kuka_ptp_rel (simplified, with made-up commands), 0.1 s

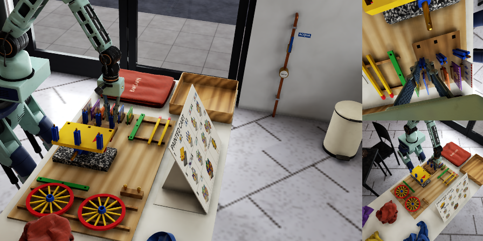R joints 0 31 -6 115 5 35 81, 464 -41 79, -1 0 -100, -100 1 1, 17. Torso joints 363. Base. Camera 955 -1403 1070, -12 81 -57, 98 19 7

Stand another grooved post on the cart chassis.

PTP_REL {A1 0.22, A2 -0.87, A3 -0.19, A4 -0.40, A5 -0.13, A6 1.27, A7 -0.26}
GRIP(0.0)
